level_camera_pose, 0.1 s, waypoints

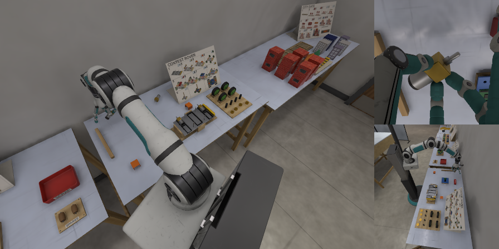R -483 765 648, -1 100 0, 93 1 -36, 24, tips 0 -20 145, 100 -33 140, 11 16 145, -12 17 145, -89 -29 145. Base. Camera 1735, 0 81 59, 100 0 0
R379691412499600500593501464024t500500500i500500500m500500500r500500500l500500500 B500500500

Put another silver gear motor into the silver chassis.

R387686412499600500599501484010t500512494i499501501m496491496r504490495
